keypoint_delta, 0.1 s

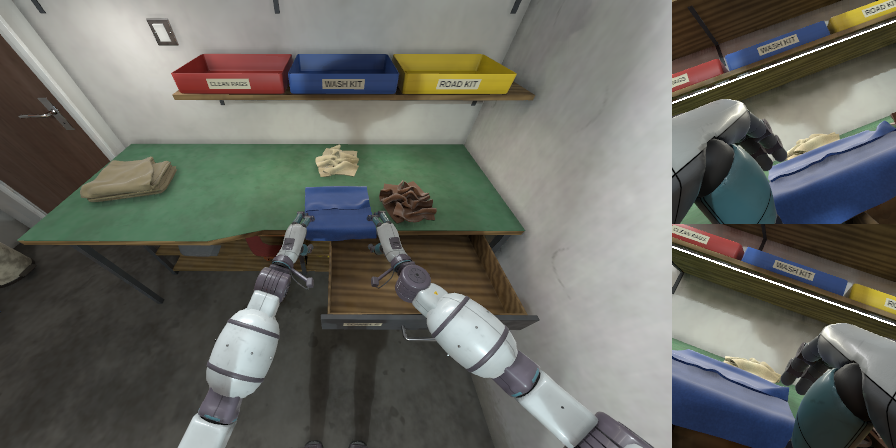R 133 644 524, -28 65 71, 0 -74 68, 85, tips 21 5 153, 30 110 154, 6 111 155. L -97 647 524, 27 65 71, 0 74 -67, 85, tips 21 -5 153, 30 -111 154, 6 -111 155. Base. Head 0 49. Camera 1464, 0 75 66, 100 0 0

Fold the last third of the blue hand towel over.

R500501500500503497500497503t500500500i500500500m500500500 L500504499500498503500497502t500500500i500500500m500501500
